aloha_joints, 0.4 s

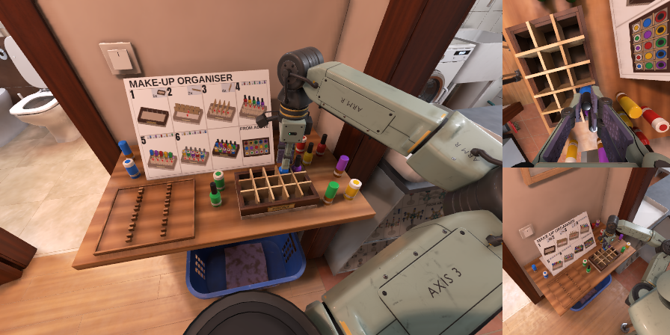R joints 69 107 -75 108 -68 99 -44, 658 -90 96, 0 0 -100, 100 -5 0, 14. Torso joints 542. Base. Camera 238 1 475, 72 1 -70, 1 -100 0
[1.211, 1.868, -1.300, 1.892, -1.195, 1.723, -0.768, 0.12, 0.542, 0.000, 0.000, 0.000]

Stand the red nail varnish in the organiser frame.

[1.211, 1.868, -1.300, 1.892, -1.195, 1.724, -0.767, 0.24, 0.542, 0.000, 0.000, 0.000]
